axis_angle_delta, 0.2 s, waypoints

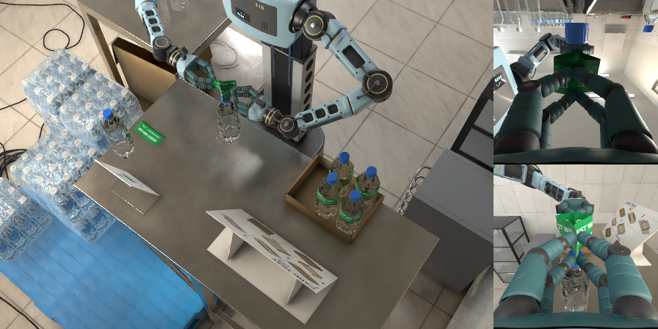R 367 0 315, 1 100 -8, 100 -1 0, 0, tips 18 -5 133, 19 9 133, -19 8 134, -19 -7 134. L 366 103 318, -1 -100 1, 100 -1 0, 0, tips 19 4 131, 19 -9 131, -19 -6 131, -19 7 131. Base. Camera 1164 836 1840, -35 -31 -88, -59 80 -5

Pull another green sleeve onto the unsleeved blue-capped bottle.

right position: 0.0 0.1 -0.4; rotation: 0.02 -0.98 0.18 0.1; thumb: 0.0 0.6 -0.3; index: 0.0 -0.9 -0.4; middle: 0.0 -1.1 -0.5; ring: 0.0 1.0 -0.4
left position: 0.0 -0.2 -0.3; rotation: 0.28 0.95 -0.16 0.1; thumb: 0.0 -0.2 -0.1; index: 0.0 0.3 -0.1; middle: 0.0 0.4 -0.2; ring: 0.0 -0.4 -0.2
base: 0.0 0.0 0.0
